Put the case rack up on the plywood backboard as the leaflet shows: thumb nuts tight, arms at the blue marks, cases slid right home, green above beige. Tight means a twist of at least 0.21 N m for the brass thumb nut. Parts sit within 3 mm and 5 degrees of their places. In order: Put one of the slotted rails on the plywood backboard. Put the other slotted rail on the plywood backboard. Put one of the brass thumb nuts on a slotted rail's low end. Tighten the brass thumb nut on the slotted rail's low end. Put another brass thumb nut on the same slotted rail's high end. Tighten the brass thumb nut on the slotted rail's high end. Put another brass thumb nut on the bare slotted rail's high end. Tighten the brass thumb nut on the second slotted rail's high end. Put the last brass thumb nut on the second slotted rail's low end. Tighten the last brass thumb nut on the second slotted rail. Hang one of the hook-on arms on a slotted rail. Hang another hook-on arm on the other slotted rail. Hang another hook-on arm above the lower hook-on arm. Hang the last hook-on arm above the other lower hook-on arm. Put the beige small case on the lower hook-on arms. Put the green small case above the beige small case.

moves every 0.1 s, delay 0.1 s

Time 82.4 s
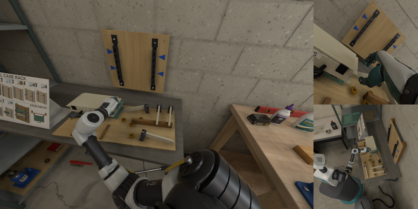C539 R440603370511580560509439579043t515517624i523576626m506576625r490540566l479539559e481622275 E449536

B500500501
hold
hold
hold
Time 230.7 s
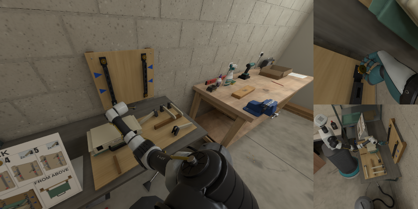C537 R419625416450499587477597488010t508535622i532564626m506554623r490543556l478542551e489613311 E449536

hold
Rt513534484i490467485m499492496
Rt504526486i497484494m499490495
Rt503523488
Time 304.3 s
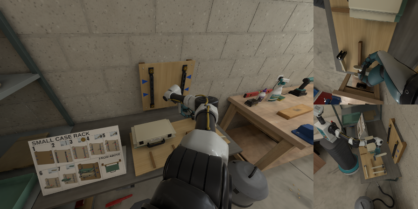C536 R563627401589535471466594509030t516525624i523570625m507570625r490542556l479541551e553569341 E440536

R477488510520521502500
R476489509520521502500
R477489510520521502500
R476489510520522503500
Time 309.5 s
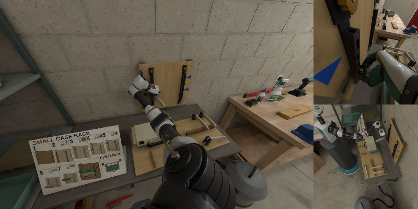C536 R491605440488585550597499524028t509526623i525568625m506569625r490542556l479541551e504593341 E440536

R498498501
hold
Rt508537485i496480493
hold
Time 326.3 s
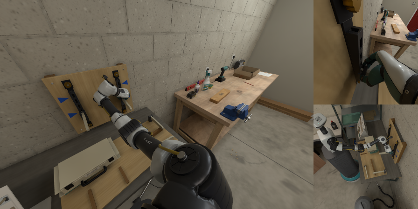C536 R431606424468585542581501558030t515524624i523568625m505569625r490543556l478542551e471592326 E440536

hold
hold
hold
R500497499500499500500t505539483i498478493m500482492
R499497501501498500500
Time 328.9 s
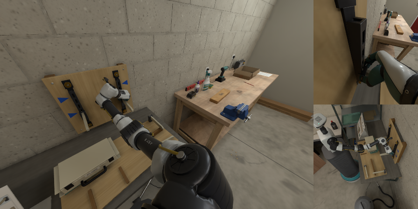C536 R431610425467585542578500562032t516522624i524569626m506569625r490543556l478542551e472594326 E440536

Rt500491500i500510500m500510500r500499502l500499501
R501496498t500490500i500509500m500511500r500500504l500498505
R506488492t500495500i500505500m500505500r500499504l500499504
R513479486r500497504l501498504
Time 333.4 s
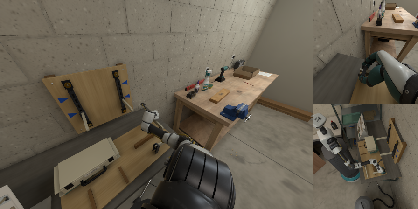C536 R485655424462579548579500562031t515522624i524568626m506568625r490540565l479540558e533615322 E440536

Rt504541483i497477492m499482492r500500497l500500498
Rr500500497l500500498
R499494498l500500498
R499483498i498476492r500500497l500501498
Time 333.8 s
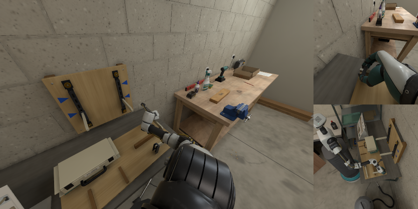C536 R485655424462579548578500562029t515523624i523568626m505568625r491540561l479540555e534615322 E440536

R496467499t504537485i498478492m500483493l500501498
R490454499t505538485r499501497l500501498
R481447499500501498500t506540483i497477492m500481492l500501498
R471445499
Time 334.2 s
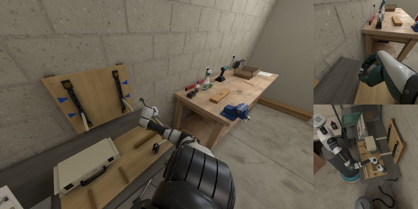C536 R482642424462579548579500562030t514523624i523568626m506568625r490540558l479541553e536612325 E440536

R464445500499501497500r500501499l500501499
R461446500499501497500
R462446500499501497500
R463447499498501498500r500501499
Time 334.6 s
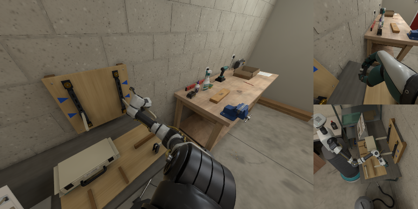C536 R468621424466581548580498560029t514523624i524567626m506568625r490541557l478542551e520611329 E440536

R464446499498501498500
R464446498498501498500
R463446496498501498500
R462447494497500499500
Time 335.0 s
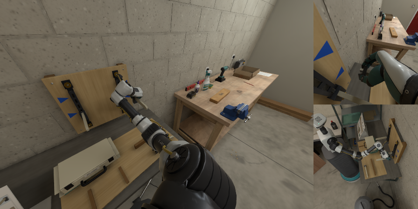C536 R454601424469583546580498559029t514523624i524567626m506568625r490542556l478542551e495604331 E440536

R463451493497499499500
R465455492
R472464492498499500500
R479471493498499500500
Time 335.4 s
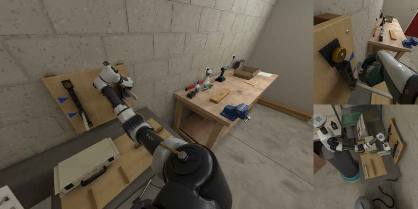C536 R439583422469585543580499560029t514523624i524567626m506568625r490542556l478542551e475588331 E440536

R488481496
R494489497
R498494498
hold
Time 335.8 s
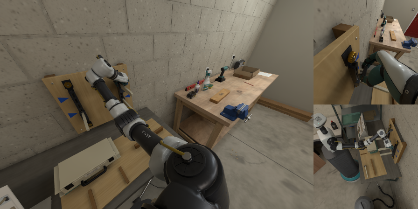C536 R435576421469586541579500561029t514523624i524567626m506568625r490542556l478542551e468580330 E440536

hold
R501498498499500500500
hold
hold
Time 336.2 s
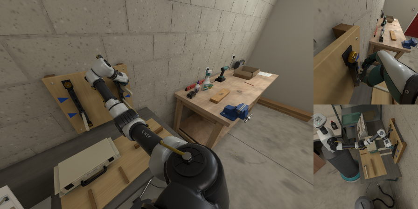C536 R434577421469586540579500561029t514523624i524567626m506568625r490542556l478542551e467580330 E440536

hold
R498497501501501501500
R495497504501501502500
R494497505501501502500
R496497504t507540483r500501499
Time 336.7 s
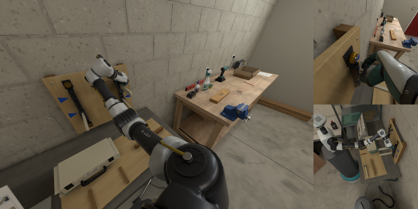C536 R433576422468585541580501560029t514523624i524567626m506568625r490542556l478542551e467578330 E440536

R497498503
R497497502
hold
hold
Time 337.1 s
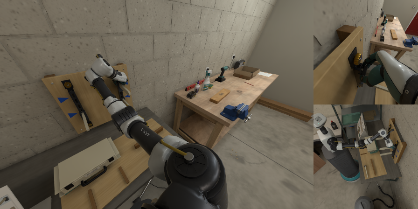C536 R432576424467585542580501560029t515523624i524568626m506568625r490543556l478542551e466575330 E440536

hold
R499497500
R497497502501499500500
R497498502501498500500
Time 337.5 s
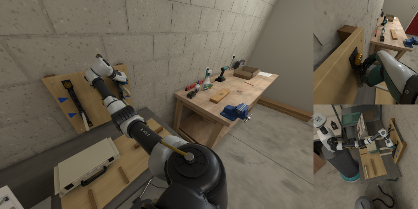C536 R431576425467585542580501560029t515523624i524568626m506568625r490543556l478542551e466575330 E440536

R499500500
R499504500
R499507500
R499509500
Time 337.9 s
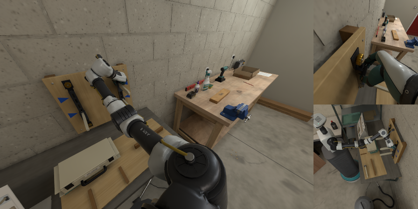C536 R430577426467584542579501561029t515523624i523568626m506568625r490543556l478542551e465575331 E440536

R499508500
R499506500
R499502499
R501500497
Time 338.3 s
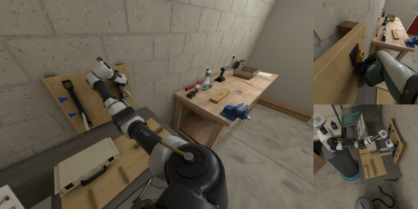C536 R430580426467584542579501561029t515523624i523568626m506568625r490543556l478542551e466577331 E440536

R502499495
hold
R502498496
hold
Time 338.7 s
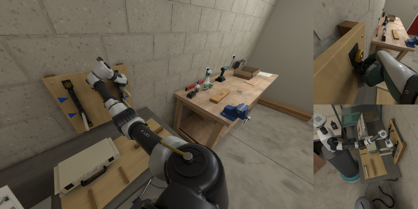C536 R431580425467584542579501561029t515523624i524568626m506568625r490543556l478542551e467578330 E440536

hold
hold
R500498498500500500500t502524493i499487497m499489496
R500498499t500502500i500499500m500499500
Rt500498500i500502500m500502500
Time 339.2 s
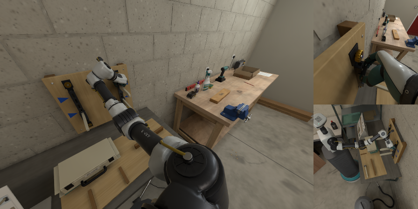C536 R431580425467584542579500561030t516523624i524568626m506568625r490543556l478542551e467578330 E440536

R500498499t500496500i499504500m500504500
Rt500492499i499509499m500509499r500499502l500499501
R501496498t500491499i500510499m500510499r500498504l500498503
R506488491t500495500i500506500m500506500r500497504l501497504
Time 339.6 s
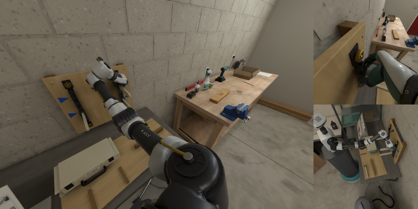C536 R431580425467584542579501561039t515518624i524573626m506573626r490543556l478542551e466578330 E440536

R513478486500499500500t500499500i500502500r500499506l501499505
R522472489497493502500t500502500m500499500r500500504
R529473499494487504500t500502500m500499500r500500502l500500503
R534485510492480505500r500500502
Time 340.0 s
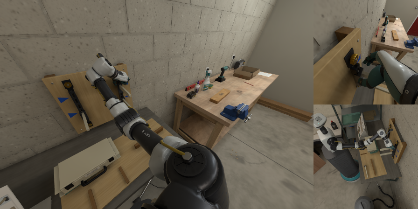C536 R435574422464585540577502564050t515514624i524579626m506579625r490540562l479539557e469579331 E440536

R534500517491475504500l500500502
R530516518492472503500r500500502
R524526513493472503500r500500502
R515535505493472503500
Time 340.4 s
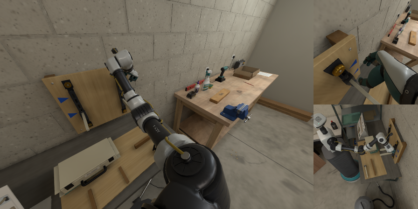C536 R447573427451585516553514584048t515515624i523579625m506578625r490540564l479539559e486579341 E440536

R509539498494472503500
R504544493495472504500
R503547490496472505500
R504549488496472507500
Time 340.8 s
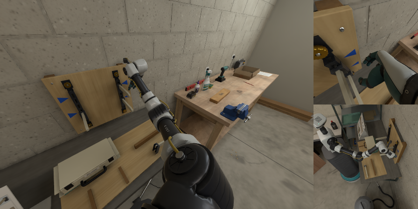C536 R451589427447584489516523596048t515515624i523579625m506578625r490540566l479539559e505584345 E440536

R505551486497472508500
R505553483498473510500
R503555479499473511500
R499554473500475513500
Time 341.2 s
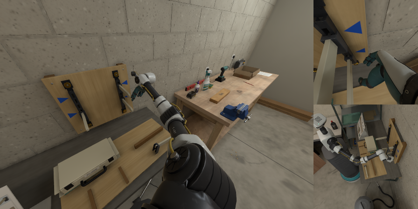C536 R452609421448577464476527593048t515515624i523579625m506578625r490540566l479539559e519587344 E440536

R494553467501476515500
R490551461502478516500
R486548457502479516500
R485544456503481515500
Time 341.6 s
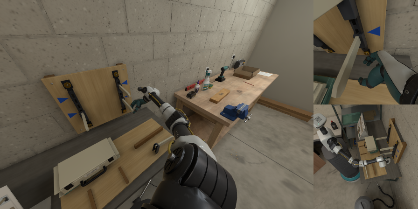C536 R450630408449568447441518579048t515515624i523579625m506578625r490540566l479539559e524593341 E440536

R486537459503485513500
R488527467503489509500
R489518475503492506500
R492509485
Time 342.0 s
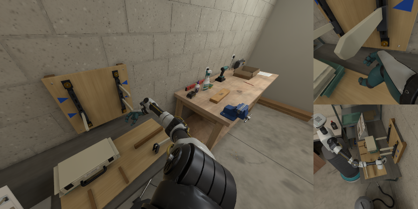C536 R445646393450561438424503564048t515515624i523579625m506578625r490540566l479539559e524600337 E440536

R497503493501498501500
hold
hold
hold
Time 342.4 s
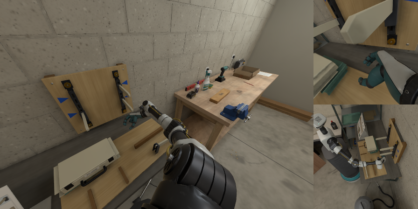C536 R443649390451561437421499561048t515515624i523579625m506578625r490540566l479539559e522602336 E440536

B497501498
B487504492
B473509484
B460513476
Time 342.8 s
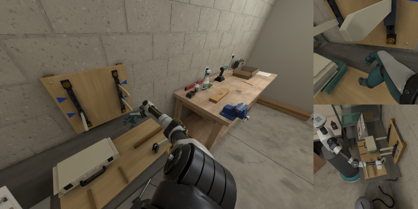C536 R443649389452561437421500561048t515515624i523579625m506578625r490540566l479539559e524602334 E440536

B450517469
B444519465
B441520464
B443519465
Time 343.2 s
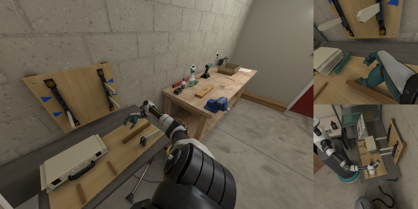C536 R444649389451561437421499561048t515515624i523579625m506578625r490540566l479539559e524602335 E440536

B449518468
B459514474
B470510481
B484505490
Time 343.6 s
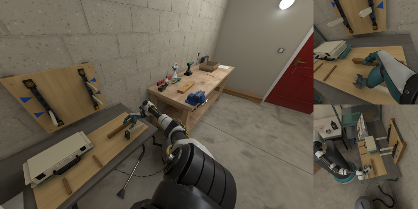C536 R442648390451561438421499561048t515515624i523579625m506578625r490540566l479539559e520602337 E440536

hold
hold
hold
hold
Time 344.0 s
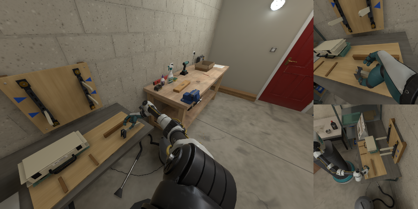C536 R442649390451561437421500561048t515515624i523579625m506578625r490540566l479539559e520602337 E440536

hold
hold
hold
hold
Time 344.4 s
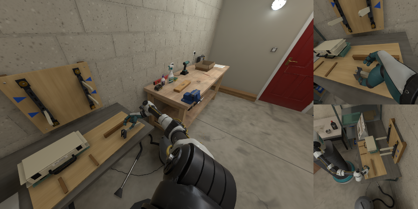C536 R443649389451561437421499561048t515515624i523579625m506578625r490540566l479539559e522602336 E440536

hold
E510500
E535500
E569500
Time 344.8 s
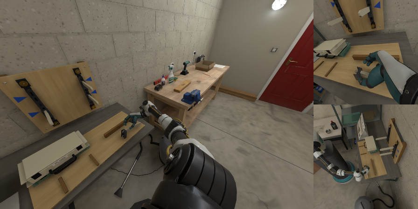C536 R444649390451561438421500562048t515515624i523579625m506578625r490540566l479539559e523602336 E440536

E600500
E617500
E616500
E595500
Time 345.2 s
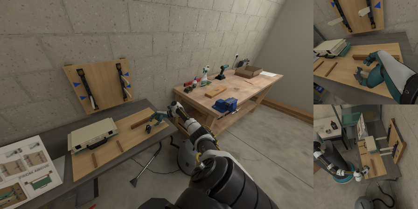C536 R502649399433561458447500585048t515515624i523579625m506578625r490540566l479539559e558602321 E460536

E561500
hold
hold
hold
